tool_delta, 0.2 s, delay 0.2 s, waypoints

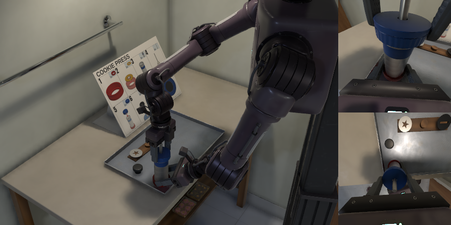R -29 944 1091, 0 100 0, 58 0 81, 65. L -27 1056 1090, -81 51 27, 31 0 95, 62. Base. Camera 1082, 0 58 82, 100 0 0

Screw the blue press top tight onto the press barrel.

R501500501499500501513 L500500500501501500490 B499500500
